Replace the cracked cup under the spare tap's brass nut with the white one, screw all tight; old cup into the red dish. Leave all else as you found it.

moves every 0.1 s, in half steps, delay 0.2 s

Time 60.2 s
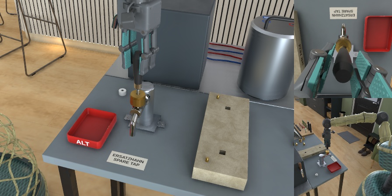C536 R497587408500600500423499564035e402507337

R499498502500608500500e479454552
R499498502501608498500
R500500500500608500500e481454561
R500498500500608500500
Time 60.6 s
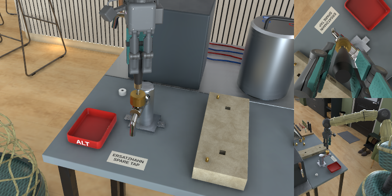C536 R498587408500600500493500600035e398497348

R500500500500608500500e482458570
R497498501500608500500
R497498501500608500500e483464579
R500498500498608499500
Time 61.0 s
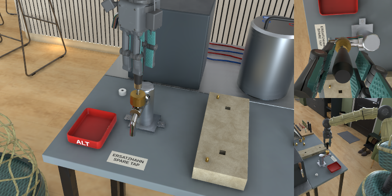C536 R498587408500600501568500574035e394487362

R500500500500608500500e489472589
R501500503500608500500
R500500500500608500500e490482591
R500498500498584499500
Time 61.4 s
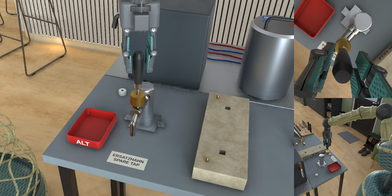C536 R498587408500600501600500501035e390480380

R498498499498540499500
hold
R500502500500500500500
R500502500500500500464
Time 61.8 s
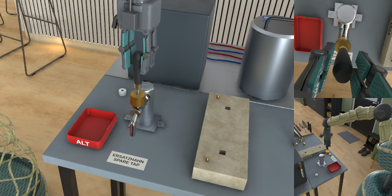C536 R498586408500600500589500454035e389477395

hold
R500498500
hold
hold
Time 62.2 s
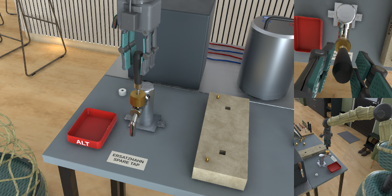C536 R498587408500600500589500454035e389477395

R499500502
hold
hold
R500500500500476500500
